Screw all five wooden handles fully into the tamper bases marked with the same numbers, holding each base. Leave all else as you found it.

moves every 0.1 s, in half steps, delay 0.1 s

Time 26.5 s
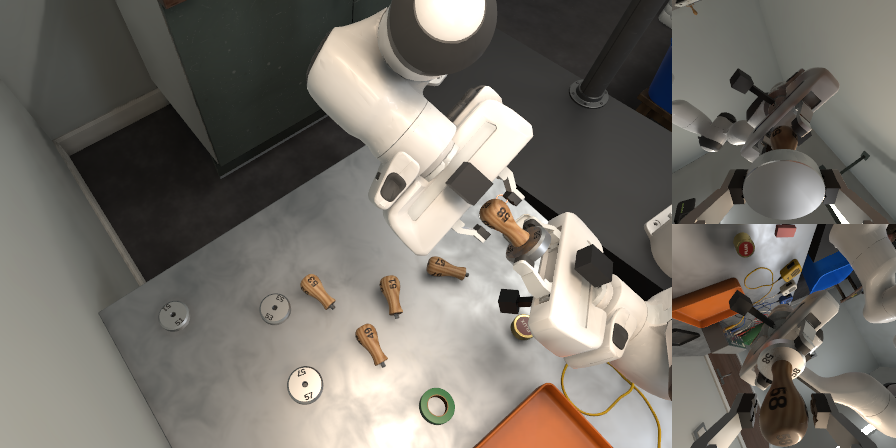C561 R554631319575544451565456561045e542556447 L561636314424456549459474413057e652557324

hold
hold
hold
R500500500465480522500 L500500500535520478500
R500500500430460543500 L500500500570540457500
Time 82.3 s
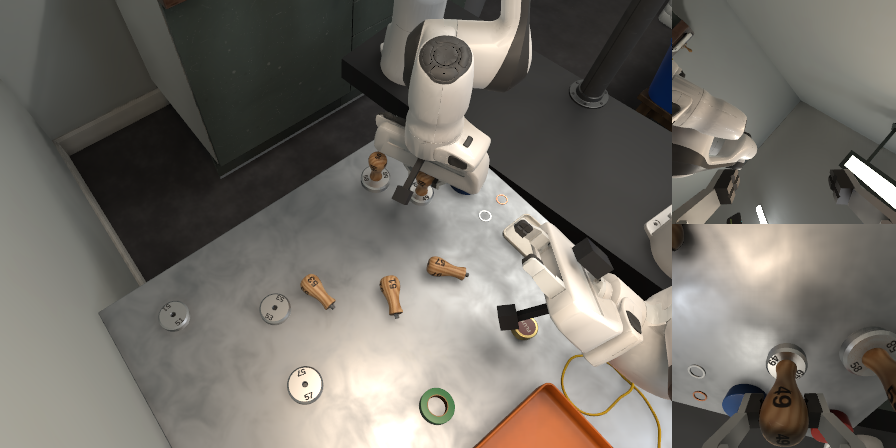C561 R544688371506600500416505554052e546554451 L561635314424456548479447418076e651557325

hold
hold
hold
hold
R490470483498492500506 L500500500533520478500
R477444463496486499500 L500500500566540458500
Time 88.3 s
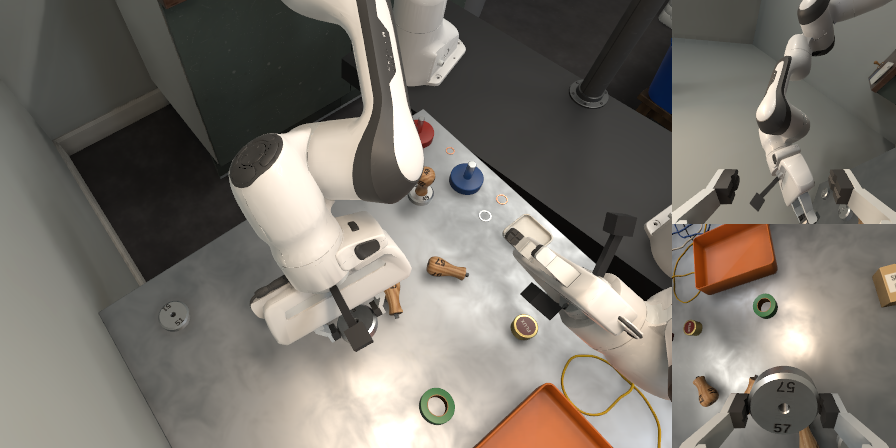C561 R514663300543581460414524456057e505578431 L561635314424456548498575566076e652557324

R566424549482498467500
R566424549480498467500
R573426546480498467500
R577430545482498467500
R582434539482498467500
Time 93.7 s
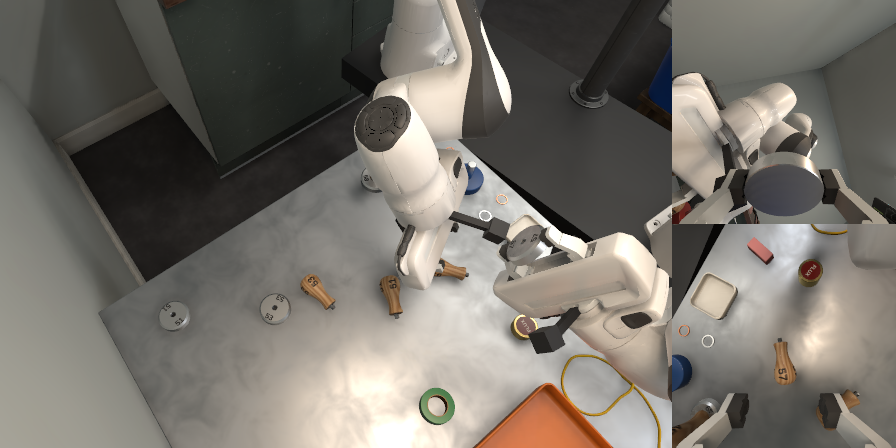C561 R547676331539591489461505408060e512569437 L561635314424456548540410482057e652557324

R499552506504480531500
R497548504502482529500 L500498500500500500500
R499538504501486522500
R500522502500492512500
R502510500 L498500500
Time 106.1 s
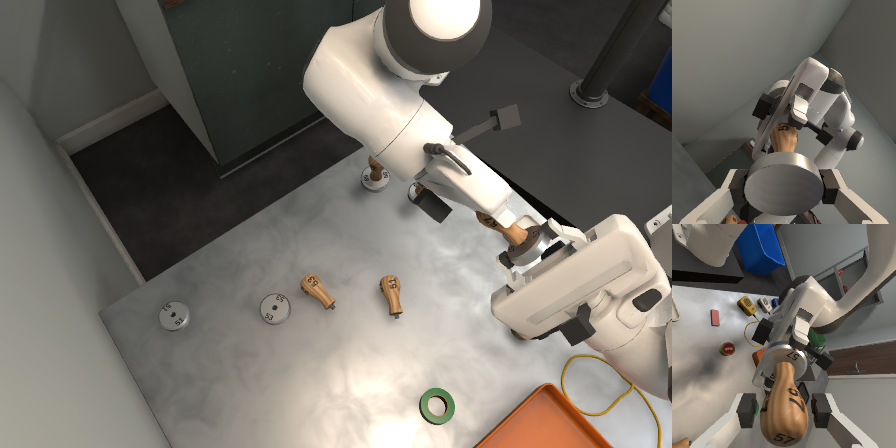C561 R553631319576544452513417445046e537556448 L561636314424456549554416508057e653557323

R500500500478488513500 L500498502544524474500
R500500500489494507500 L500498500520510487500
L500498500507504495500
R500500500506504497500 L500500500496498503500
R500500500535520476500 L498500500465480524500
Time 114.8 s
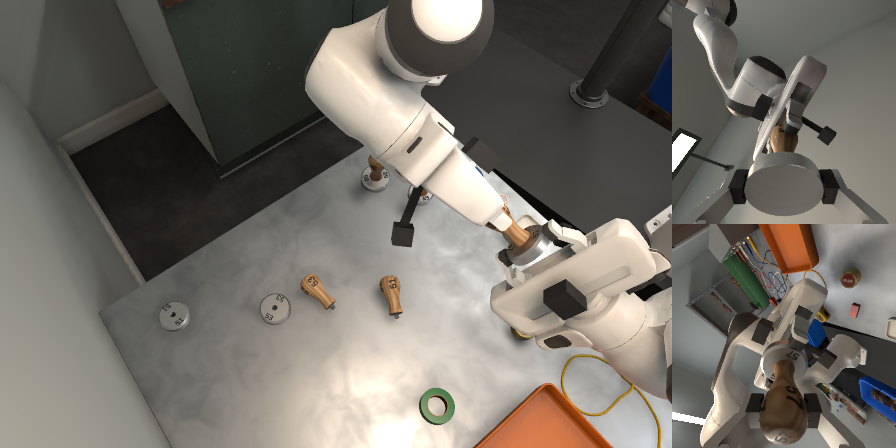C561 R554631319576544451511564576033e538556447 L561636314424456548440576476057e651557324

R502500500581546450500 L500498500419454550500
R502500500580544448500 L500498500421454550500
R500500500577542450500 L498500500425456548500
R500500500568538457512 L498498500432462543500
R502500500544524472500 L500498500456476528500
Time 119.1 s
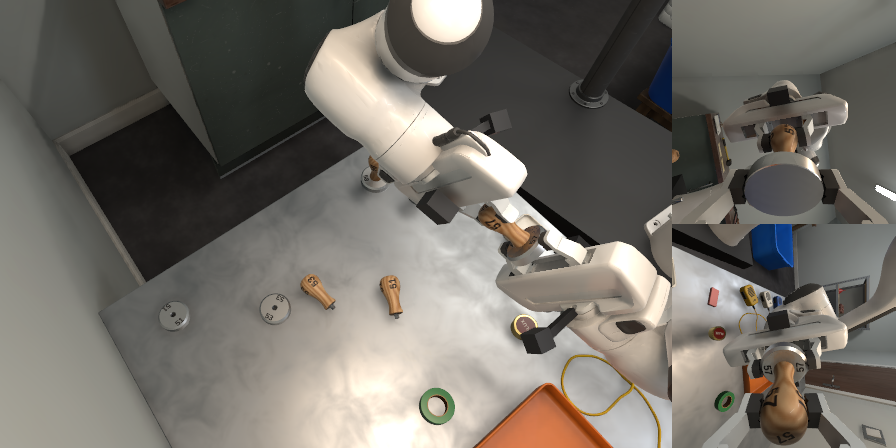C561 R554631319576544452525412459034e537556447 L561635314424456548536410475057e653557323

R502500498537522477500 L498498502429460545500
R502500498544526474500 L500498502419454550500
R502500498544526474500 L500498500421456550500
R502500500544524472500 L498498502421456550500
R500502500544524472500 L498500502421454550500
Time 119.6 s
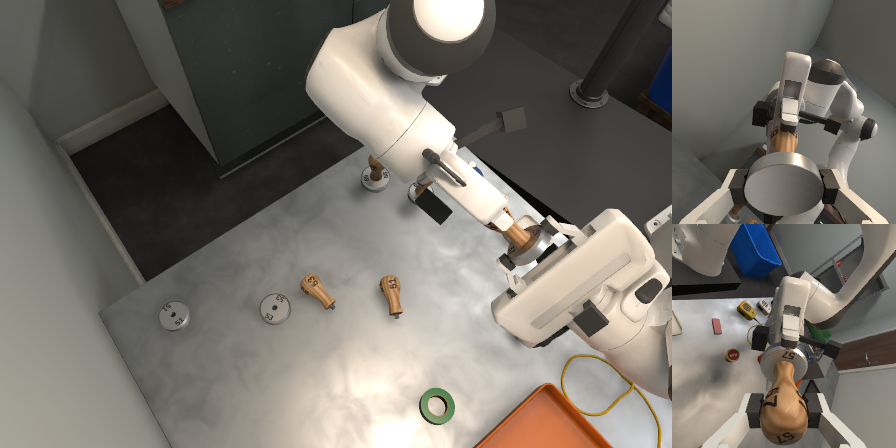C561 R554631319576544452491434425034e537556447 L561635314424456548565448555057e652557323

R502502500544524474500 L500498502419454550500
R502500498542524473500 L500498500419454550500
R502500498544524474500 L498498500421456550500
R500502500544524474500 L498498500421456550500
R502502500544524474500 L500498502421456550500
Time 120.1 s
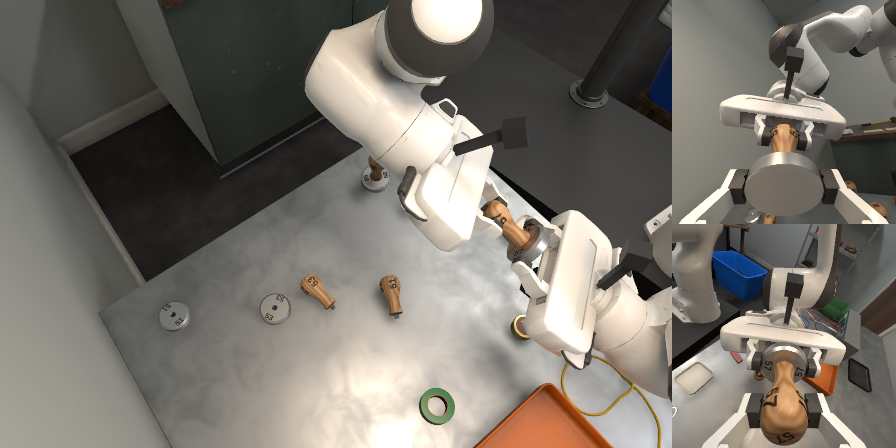C561 R554631319576544452458477412034e537556447 L561636314424456548534536587057e652557324

R502500500544524474500 L500498502419454550500
R500500500544524474500 L498498500418454552500
R502500500544526474500 L498498500421456550500
R502502500544524474500 L498498500421454550500
R502500500542524471500 L500498500421454550500
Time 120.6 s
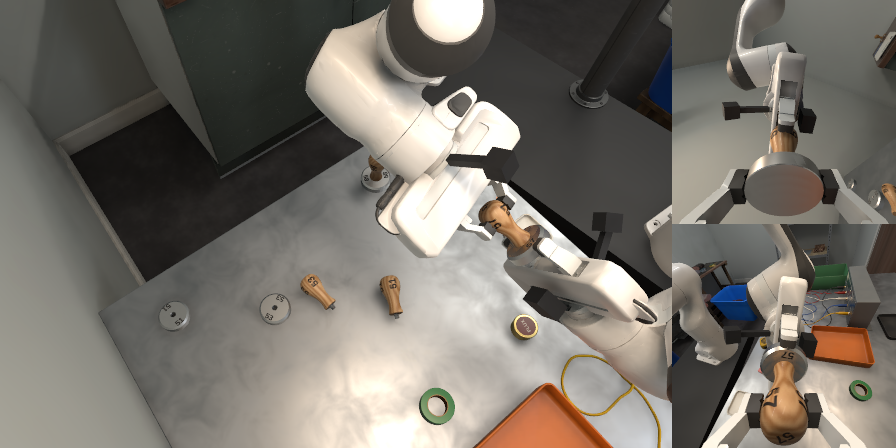C561 R554631319576544452437527427034e538556447 L561636314424456548470589533057e652557324

R502500500544524472500 L498498500421454550500
R502500500544524474500 L498498500421454550500
R502500500544524474500 L498498500420454552500
R502500498542524473500 L498498500420454552500
R502500498542524471500 L498498500421454550500
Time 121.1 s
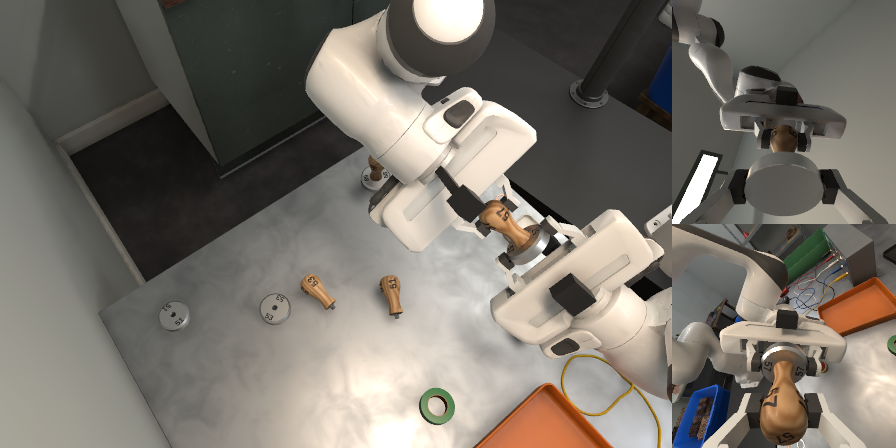C561 R554632319575544451436568463034e538556447 L561635314424456549435554447057e652557324

R502500500544524472500 L500498500421454550500
R502500500544524472500 L498498500421454550500
R502500500544524474500 L498500500421454550500
R502500500544524474500 L498500500420454552500
R502500500540524473500 L500498500425456548500
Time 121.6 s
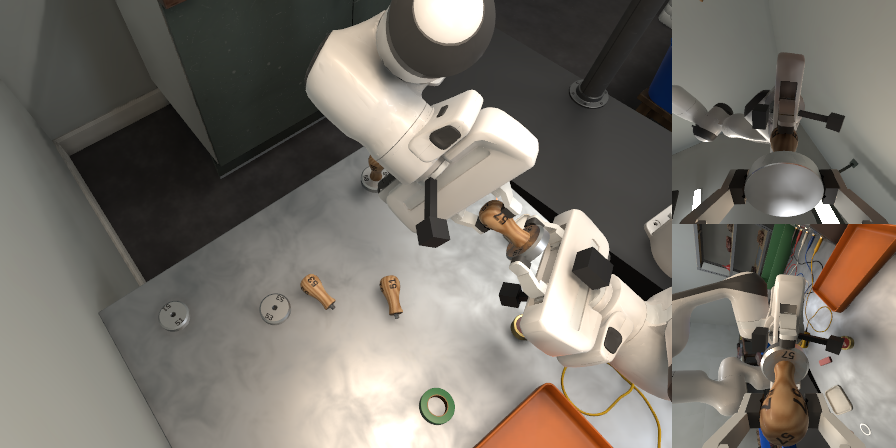C561 R554632319576544452455588511034e538556447 L561635314425456549462467413056e652557324

R500500500527516481500 L498498500454472530500
L500498502
R498500498
hold
L500498502498500500520
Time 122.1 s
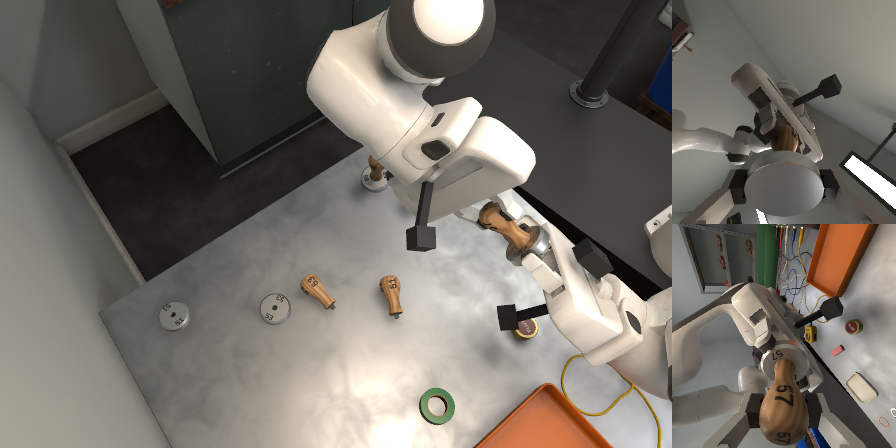C561 R554632319576544452463590524034e538556447 L561635314424456548479447418056e652557324

hold
hold
L500500500500500502500
R496498501
R469494506501500504500
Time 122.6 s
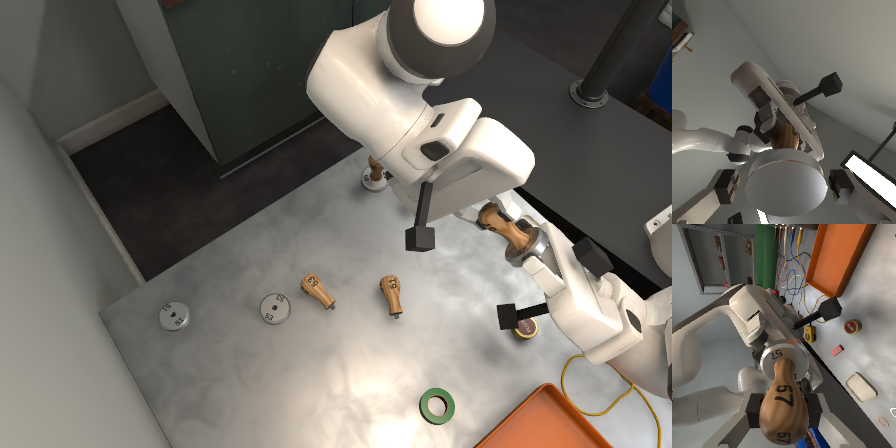C561 R554632319576544452463590524034e538556447 L561635314424456548479446418076e652557324

R438492510505500511500
R416506497511500520500
R412528478519498527500e455518474
R416542463520500529500e445528458
R421548455518500531500
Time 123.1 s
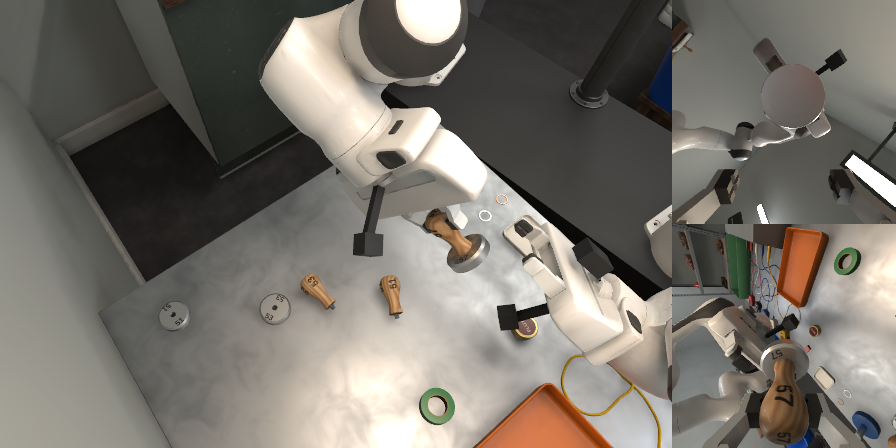C561 R533636316565565460446576535034e530559443 L561635314424456548479446418076e652557324

R430552450516500532500
R432556447518502533500
R434558447518502531500
R437560445518500531500
R439562445518500531500
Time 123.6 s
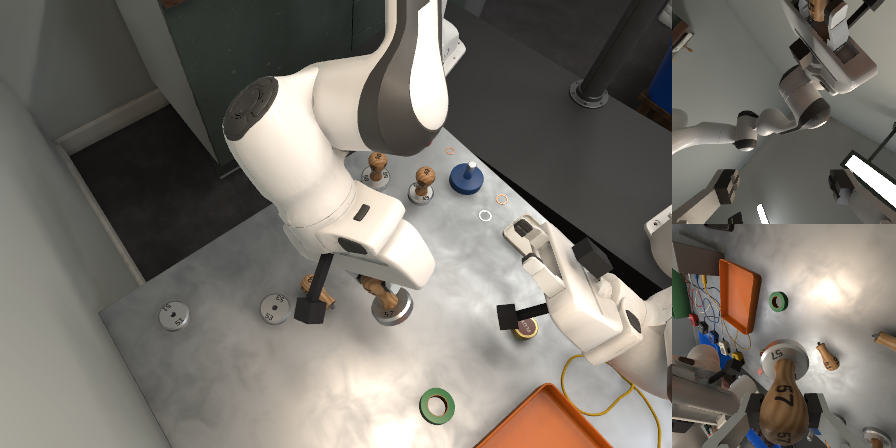C561 R516650303544586473428552546034e522569430 L561635314424456548479446418076e652557324

R441562446518500533500
R440564448518500533500
R444568450518500533500
R448570453518500533500
R457570458516500530500
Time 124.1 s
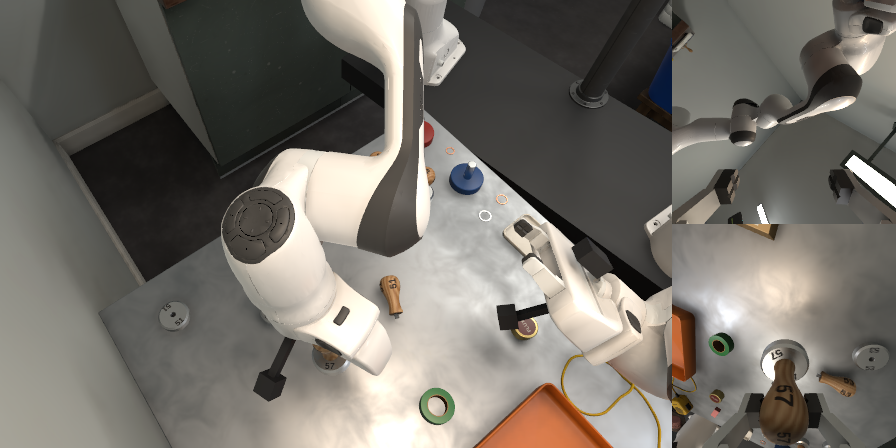C561 R497670288513599493417515553034e521596406 L561635314424456548479446418076e652557324

R469564472513500524500
R484552484508500515500
R495528491503498508500
hold
hold
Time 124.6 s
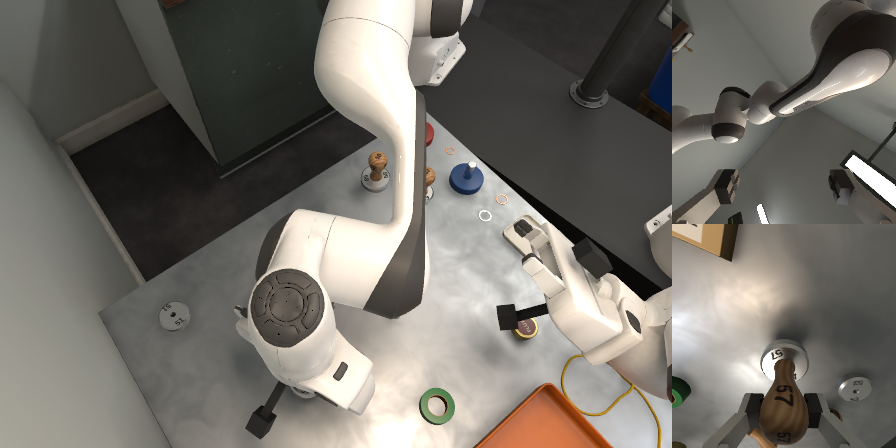C561 R493681284500600500416500554034e524612399 L561635314424456548479446418076e652557324

hold
hold
hold
R502514502
R504530503
R504532503
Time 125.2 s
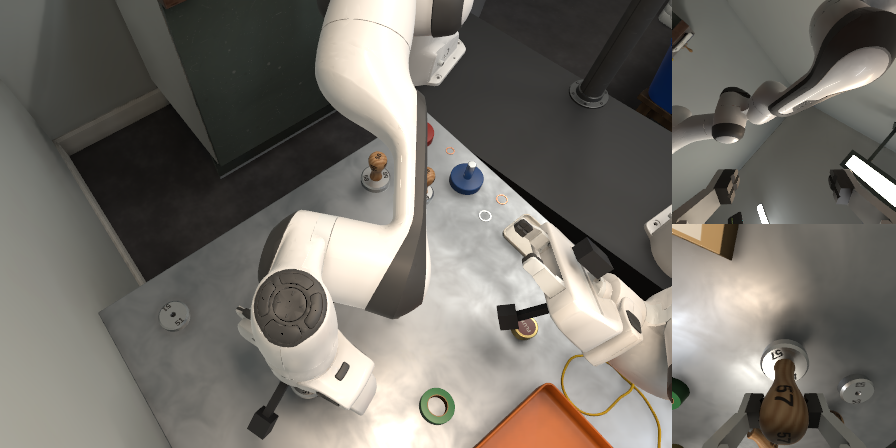C561 R493685284500600500416500553034e524612399 L561635314424456548479446418076e652557324

R502522502500500500536
R502508500
hold
hold
hold
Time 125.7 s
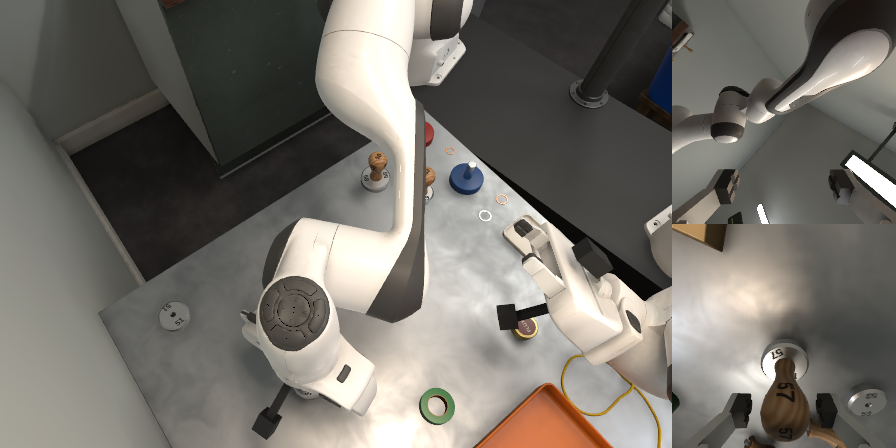C561 R494687285500600500416500553070e524613399 L561635314424456548479446418076e652557324

hold
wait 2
R495468509500496500506 L500500500533518478500
R487438522500492500500 L500500500564538458500
R472430545498488500500 L500498500575544453500
R460460569500484500500 L500500498575542452500
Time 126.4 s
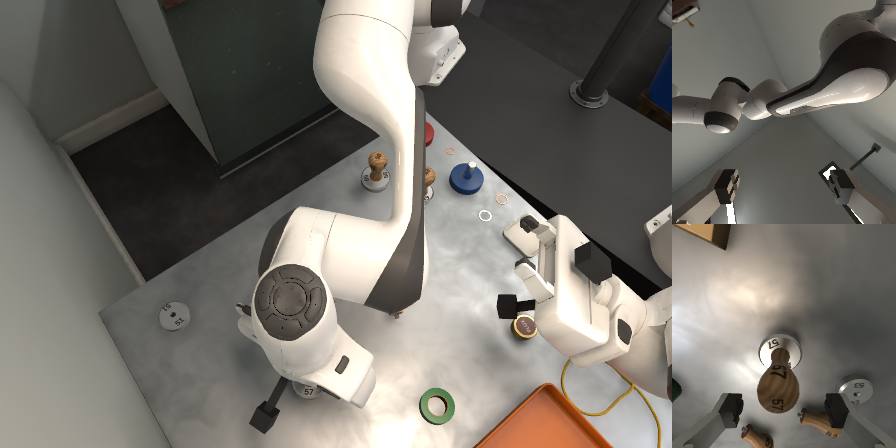C561 R492679288500600499413500550070e522601404 L561635314424456549455480413076e652557324

R450488586502484500500 L500500500575542452500
R452508586502484500500 L500500502575542453500
R457540577500482498500 L498500500575544453500
R463562564500484498500 L500500500575544453500
R476574541500486500500 L500500500575542452500
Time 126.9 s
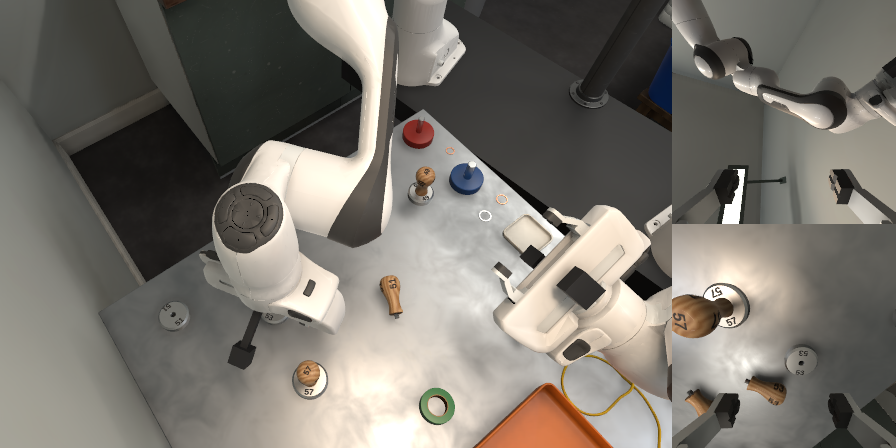C561 R480681310500600500406500535076e517586415 L561635314425456549435561455076e652557324

R487572520500488500500 L500500500575542452500
R497550510500492500500 L500500500575542453500
R496524503500496500500 L500502498568540457500
L502500500542524473500
R500502500
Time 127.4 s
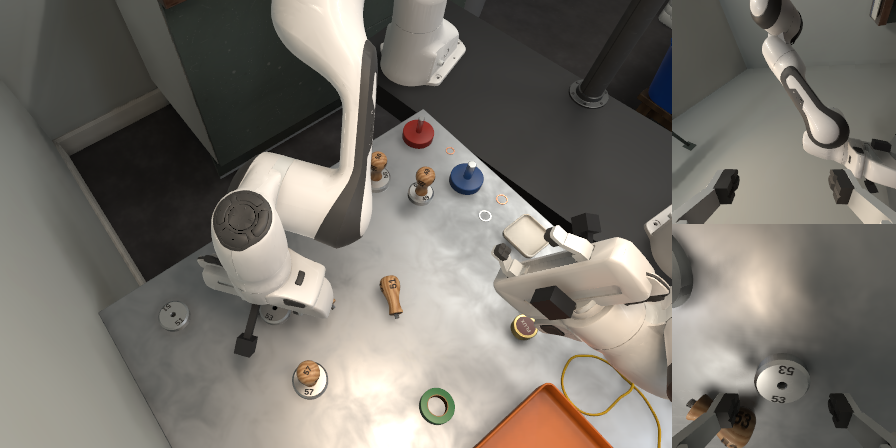C561 R477694314500600500404500527076e514589414 L561635314424456548465590527076e652557324

L500500502500500500500
hold
R500502500 L500500500504502499500
R500512498 L500500500533518480500
R501522496 L500500500562536462500
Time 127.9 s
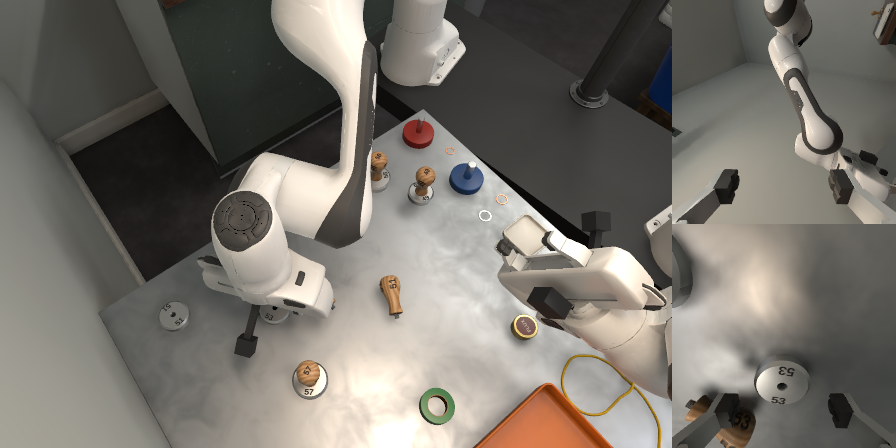C561 R477695314500600500404500527076e514589414 L561635314424456548471589535076e652557324

R502524498 L500500500573542453500
R500516498500500500460 L500500498575544452500
R502510498500500500460 L500498500575544453500
R500506498500500500460 L498500500570540457500
L500500500542524473500
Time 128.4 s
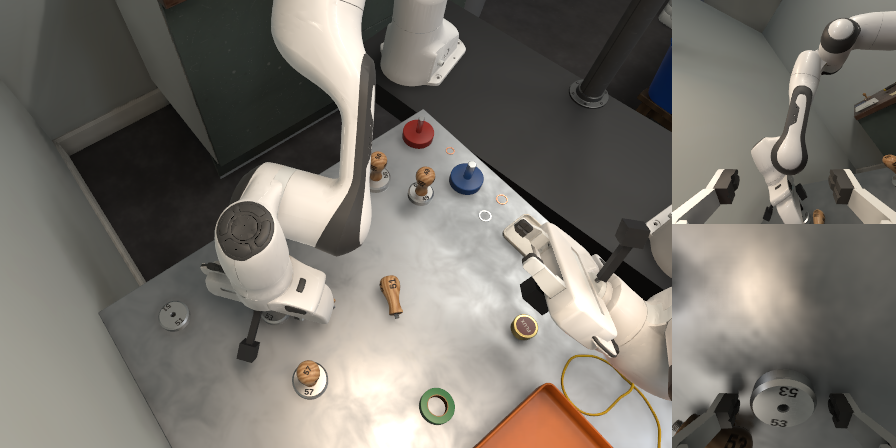C561 R477700314500600500404500527076e514593412 L561635314424456549532540586076e652557324

L500500500513506492500
R500500500500500500460 L500500500
R500500500500500500490
R500500500500500500490
R500500500500500500490
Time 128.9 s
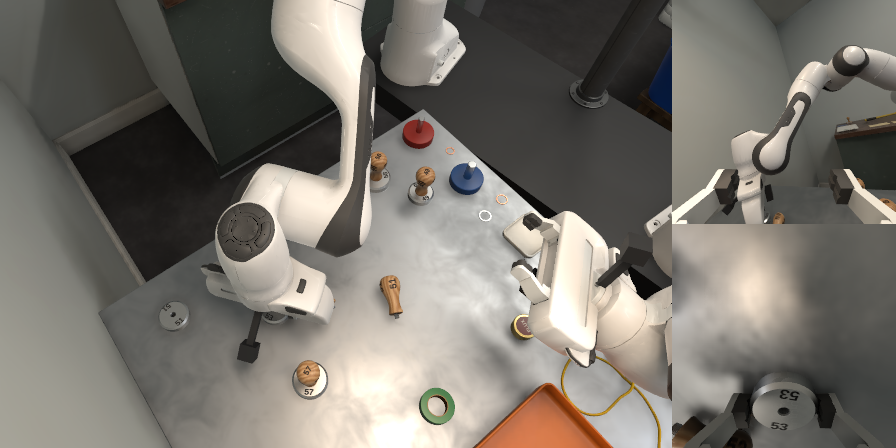C561 R477700314500600500404500527052e514593412 L561635314424456548540526588076e653557324

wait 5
L502502498
hold
L500500500
hold
R502494500
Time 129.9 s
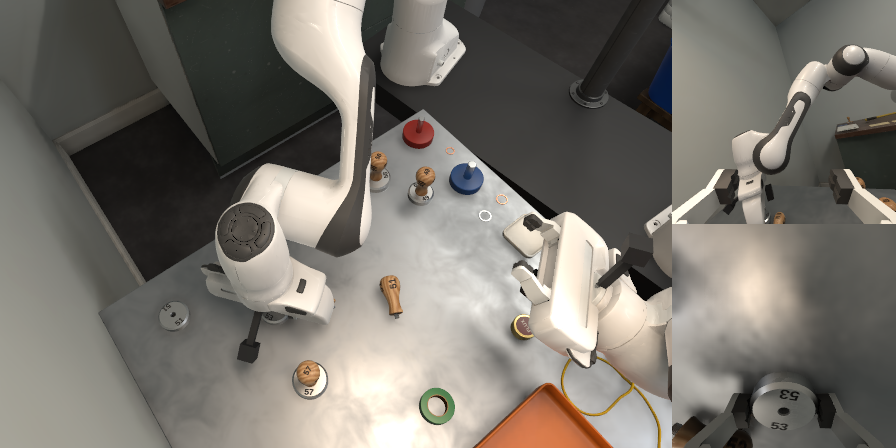C561 R477700314500600500404500527052e514593412 L561635314424456548540526588076e652557324

R516464502497500494500
R532430504492500487500
R548408506487500480500
R563410510483500474500
R573412514482500469500
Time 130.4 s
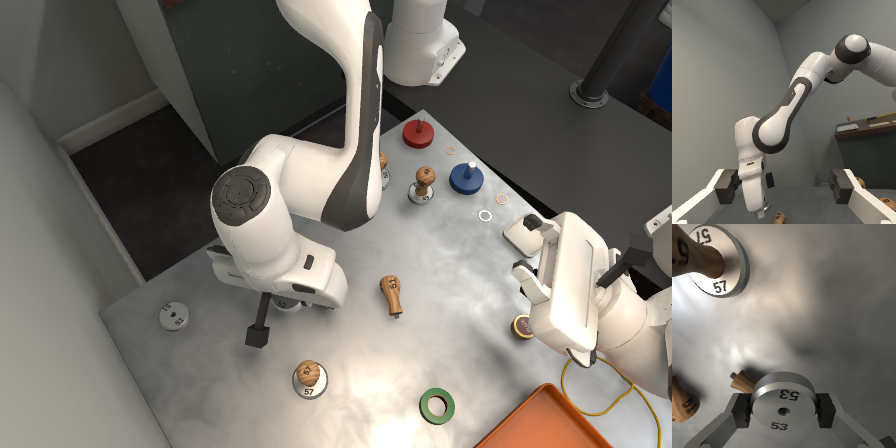C561 R488683315514599490405516526052e515580421 L561635314424456548540526588076e652557324

R577412512482500467500 L500500500
R579414513482500467500
R581416513482500469500
R581418513482500469500
R583420513482498469500
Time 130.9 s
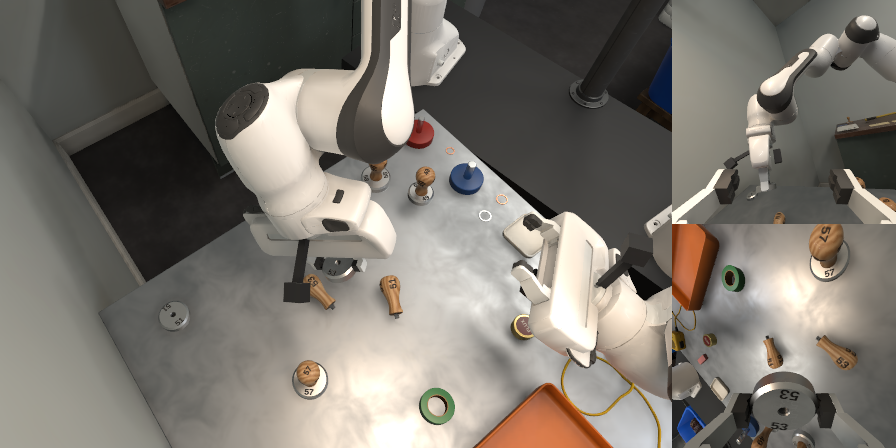C561 R509660319541587473414546520052e520566436 L561635314424456548540526588076e652557323

R583422513482498469500
R587422512482500469500
R590426508482500467500
R592430506480500467500
R595436501480498469500
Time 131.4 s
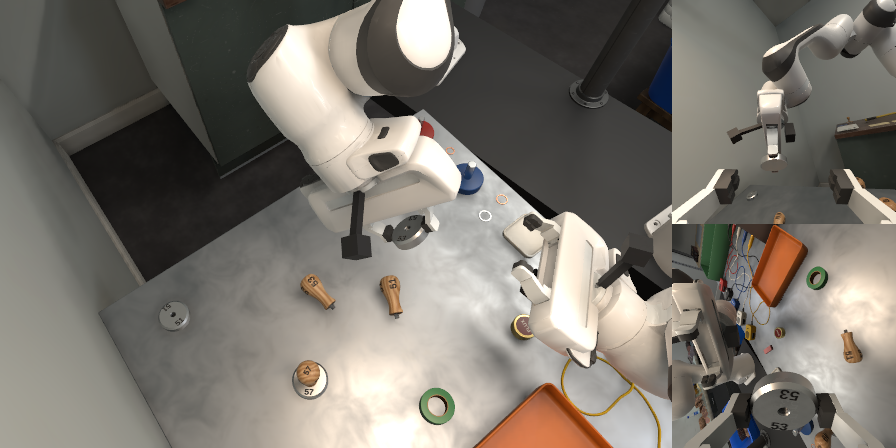C561 R531642321561569461429569511052e528559444 L561635314424456548540526588076e652557323

R600444495482498469500
R599466485484500472500
R588486477485500476500
R555498483490500485500
hold
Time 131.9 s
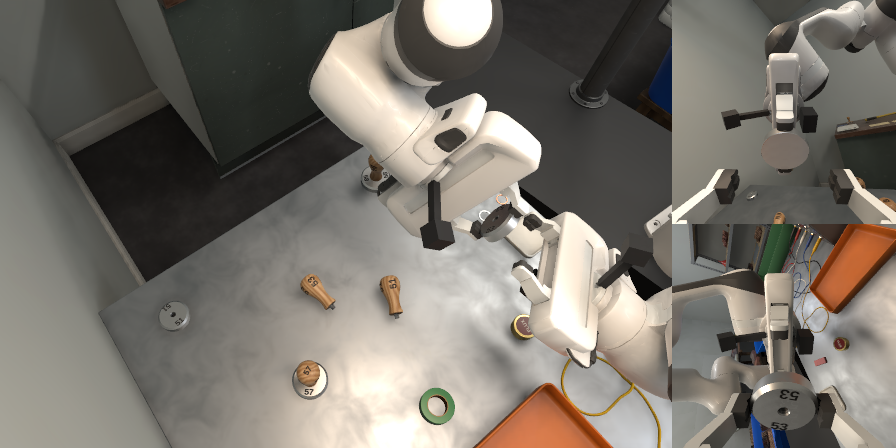C561 R556633317576544452449586498052e534557446 L561636314424456548540526588076e652557323

R500498500
hold
hold
hold
R516510488
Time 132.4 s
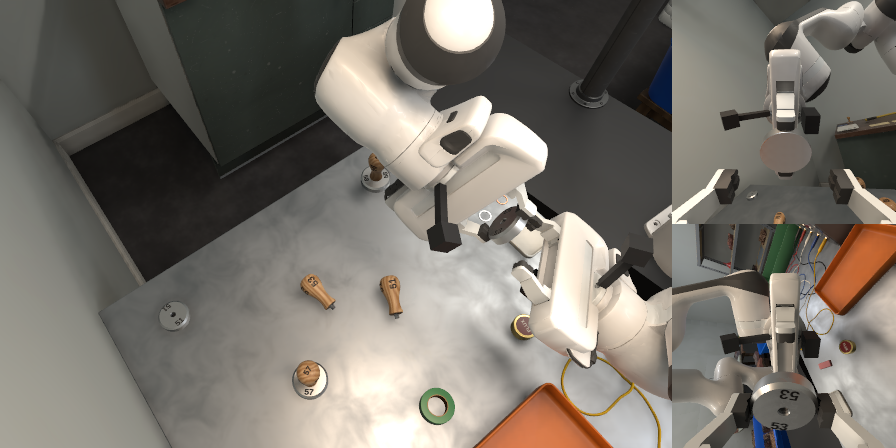C561 R557633317576544452449586498052e534557446 L561635314424456548540526588076e652557324

R531520478
R535522476
R524514483
R513506492
hold
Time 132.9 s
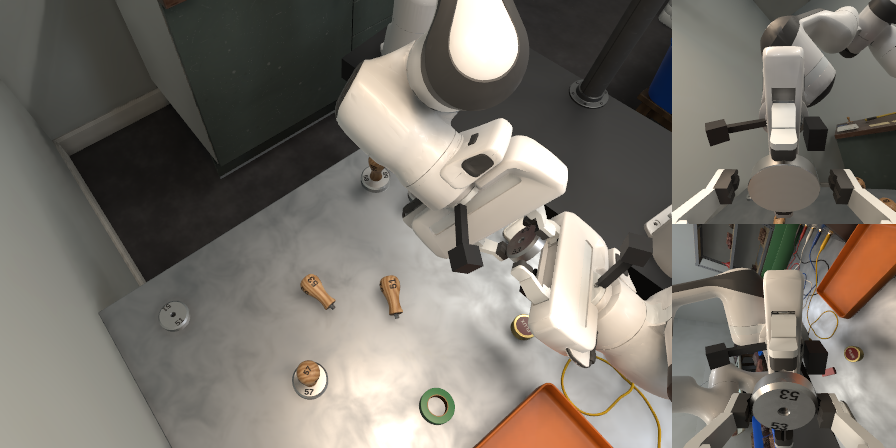C561 R563637313576544452449586498052e531560441 L561635314424456548540526588076e652557324

R500498500
L500500500500500500460
L500500500500500500460
L500500500500500500460
L500500500500500500460
L500500500500500500460
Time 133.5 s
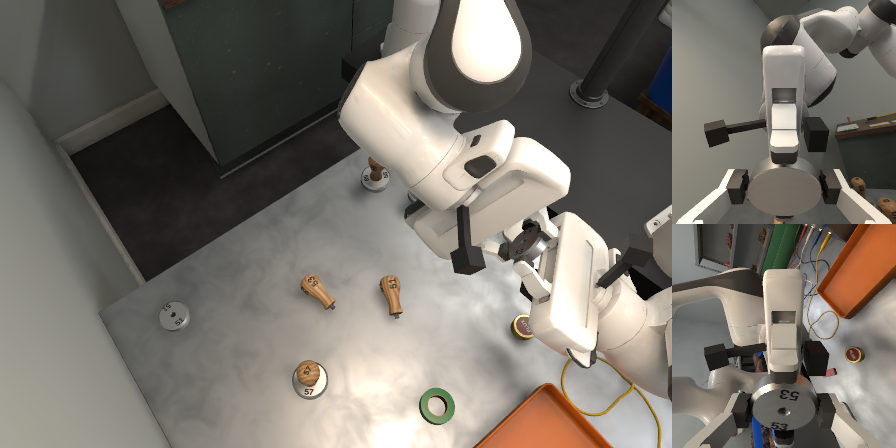C561 R563637313576544452449586498052e531560441 L561635314424456548540526588052e652557324

L500500500500500500490
R500500500500500500518 L500500500500500500490
L500500500500500500490
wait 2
R496500503
R472494514500498502500
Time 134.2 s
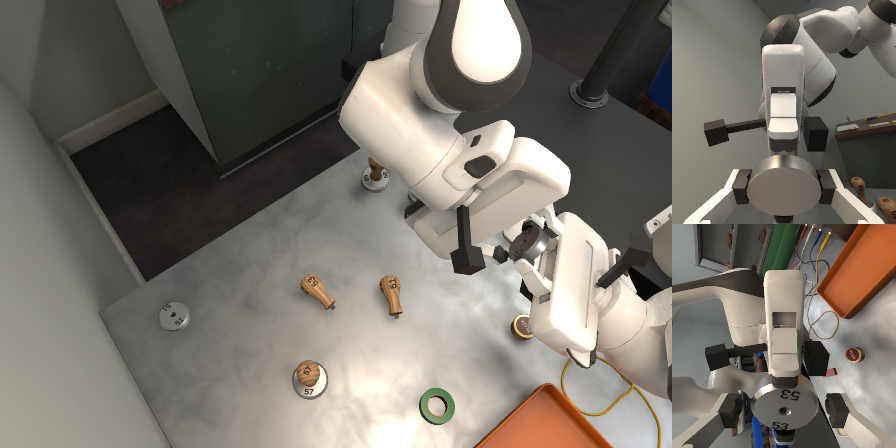C561 R563637313576544452449586498070e531560441 L561636314424456548540526588052e652557323

R446488527499494508500
R430496529500488516500
R428508525499480524500 L500498500504504497500
R427520520498478528500 L498500500531518480500
R427530518498478528500 L500498500559534464500
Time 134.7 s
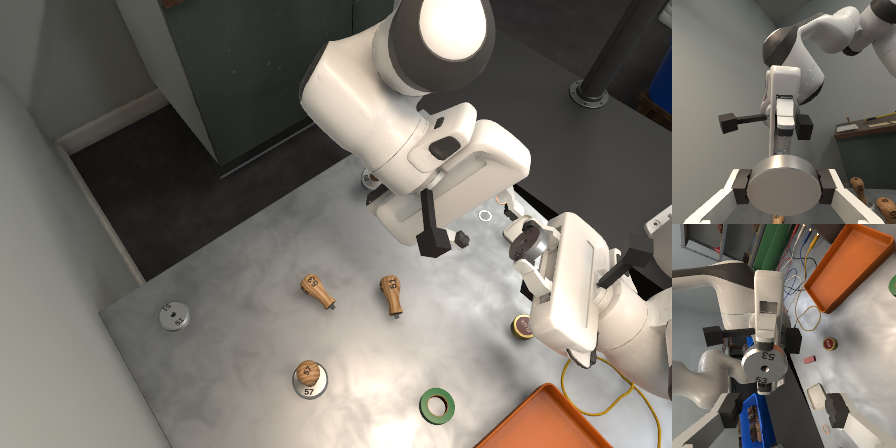C561 R547637319574554459438578490070e531558445 L561636314424456548544521587052e653557323

R432538513498478528500 L500500500573542455500
R432542509498478528490 L500500500573542453500
R436546508498478528500 L500498500573542455500
R439548506496480528500 L500498500573540455500
R439550504498480528500 L498500500573540453500
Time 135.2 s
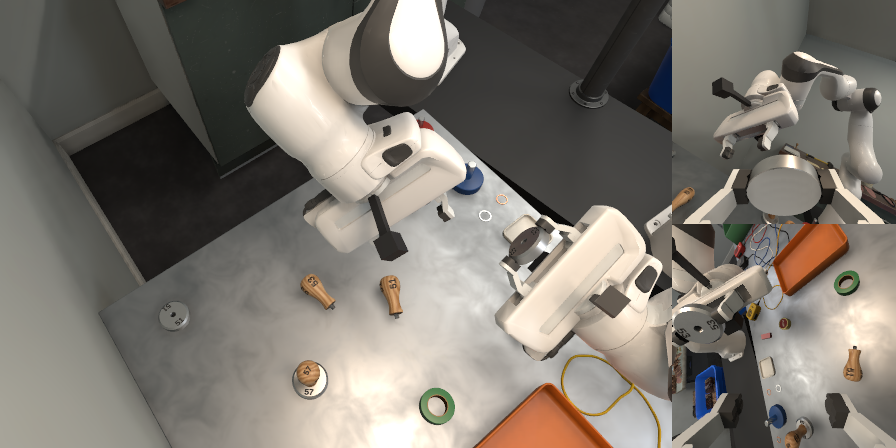C561 R529648322564572472423558474070e523562441 L561635314424456549565443550052e653557323

R439550504498480528500 L500498502573542455500e495500505
R441554502498480528500 L500500500573542455500
R443554503496480528500 L500500500568538459500
R443554503496480530500 L500498500542522475500
R443556501498480530500 L500498500513508492500
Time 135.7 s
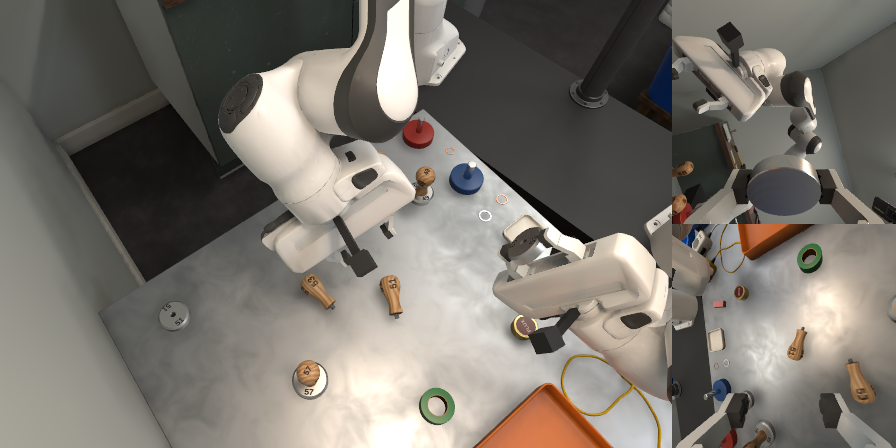C561 R512663323547586481418536456060e518567436 L561636314424456548537410477052e652557324

R445556501498480528500
R447558501498480528500 L500500500
R449562501496480528500
R454562500496480528500
R464562501498482528500
